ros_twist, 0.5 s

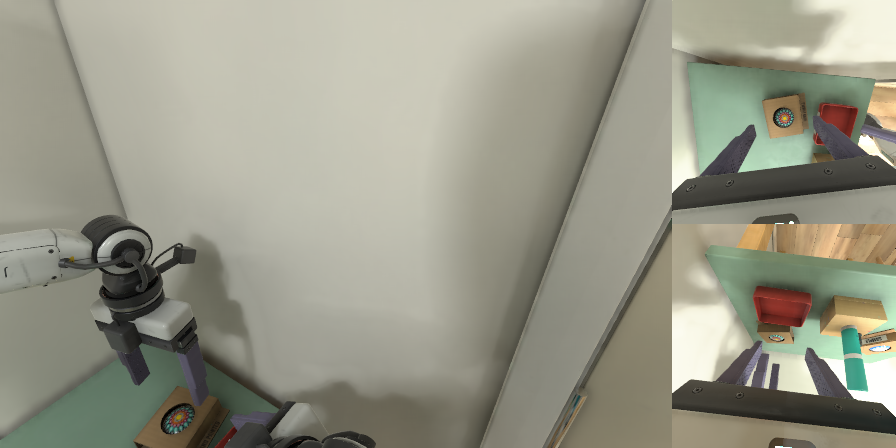R 411 104 115, 53 56 -63, -73 69 0, 80. L 530 190 110, 0 0 -100, -45 -89 0, 106. Base. Camera 160 -15 570, 87 -15 -46, -16 -99 0

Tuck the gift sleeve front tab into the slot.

finished: true
